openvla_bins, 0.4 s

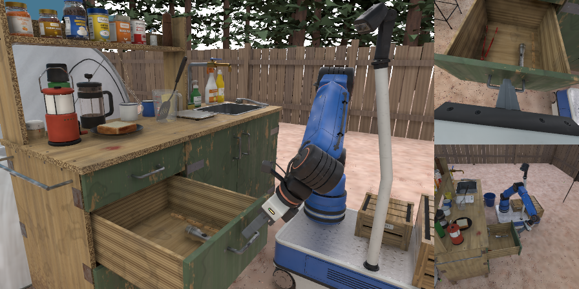R 85 240 792, -50 68 54, 56 -23 80, 0. Camera 600, 1 -96 -27

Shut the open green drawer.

95 122 151 130 126 132 0
